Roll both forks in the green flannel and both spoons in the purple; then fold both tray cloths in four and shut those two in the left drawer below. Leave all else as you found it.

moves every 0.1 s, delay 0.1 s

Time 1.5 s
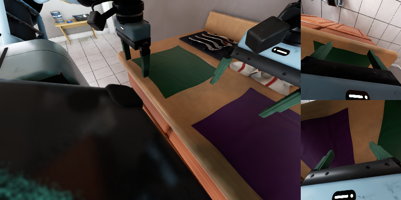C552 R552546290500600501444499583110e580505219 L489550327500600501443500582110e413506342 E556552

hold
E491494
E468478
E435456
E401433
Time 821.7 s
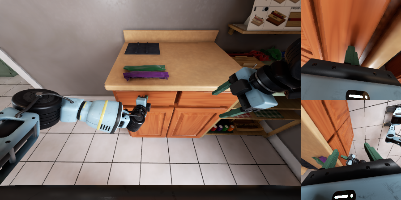C548 R562571308475594525499526403080e638539253 L493615359520527594500404528000e418560295 E500549

L501500504
L500499505
L500500507
hold
L500500508
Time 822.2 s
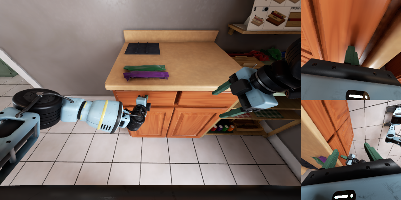C548 R562570308475594525499526403080e638539254 L493615360520527594500404527000e418560296 E500549

hold
L500501501
L501500501
hold
hold
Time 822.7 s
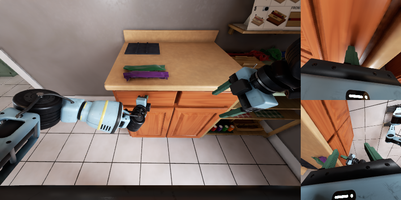C548 R562570308475594525499526403080e638538253 L493615359520527594500404527000e418560295 E500549

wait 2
L501499500
L500498495
L499498487499500500500
L497497478498500500500
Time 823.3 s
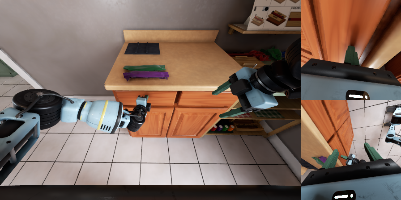C548 R562570308475594525499526403080e638538253 L493614357520527594500404528000e417560295 E500549

L496496472497500500510e490497498
L493495470494500500509e488492498
L490493469492500500511e484488498
L487491469490500500500e479487496
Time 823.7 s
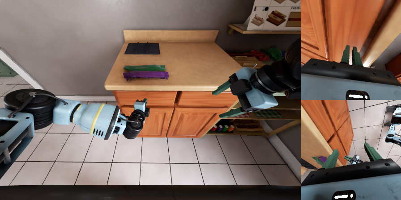C548 R562570308475594525499526403080e638539253 L491612346520533592500406534008e411557294 E500549

L485490470489501500519e479484495
L483488471489501500500
L482488471488501501511
L481487474488500501500
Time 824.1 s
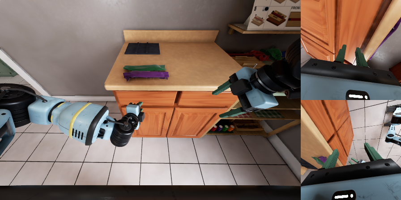C548 R562570308475594525499526403080e638538253 L484607332521548585500413549037e401550291 E500549

L479485477488500500511
L477483480488500500500
L476482482488500500512e470474482
L474482484488500500500e472472479
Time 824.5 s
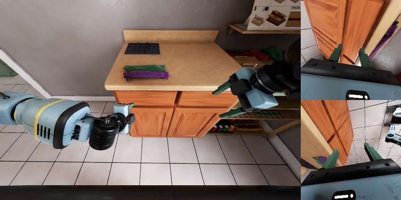C548 R562570308475594525499526403080e638538253 L475600323521562576500423563059e389541285 E500549

L474481485488500500511
L474481485488501500500
L474480486488501500505
L473481487488500500500
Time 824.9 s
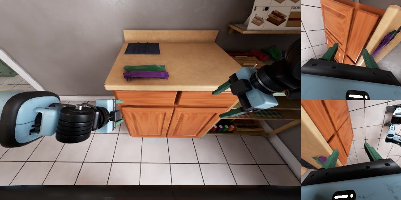C548 R562570308475594525499526403080e638538253 L464591316523574563500435576080e376531273 E500549

L472481489488500500500
L473481490488500500500
L473481491488500500500
L474482493488500500500
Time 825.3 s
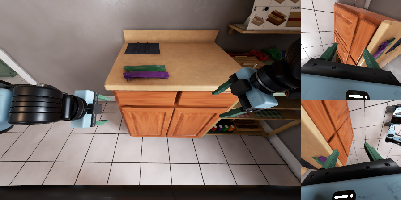C548 R562570308475594525499526403080e638538253 L453583311524583550500449586080e367526259 E500549

L477483493489500500500e489495478
L482486494492501500500e491496482
L486490496494501500500
L492495499
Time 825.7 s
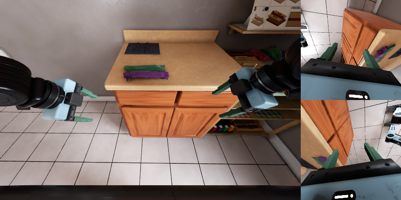C548 R562570308475594525499526403080e638538253 L443576309525589538501461592080e363525251 E500549

hold
L500500500
hold
hold
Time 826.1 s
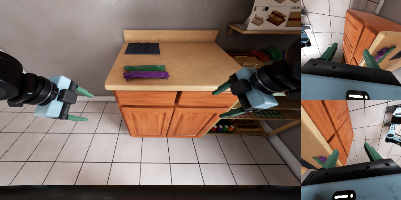C548 R562570308475594525499526403080e638538253 L442575308524590536501462593080e362525250 E500549

hold
hold
hold
hold
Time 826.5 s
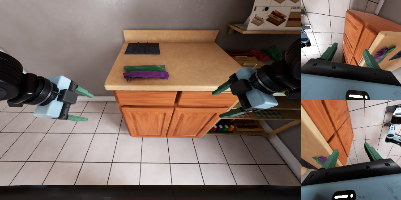C548 R562570308475594525499526403080e638538253 L442575308524590536501462593080e362525250 E500549

hold
hold
hold
hold
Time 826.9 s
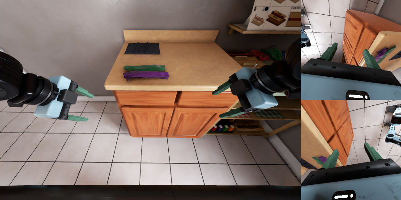C548 R562570308475594525499526403080e638538253 L442575308524590536501462593080e362525250 E500549

done
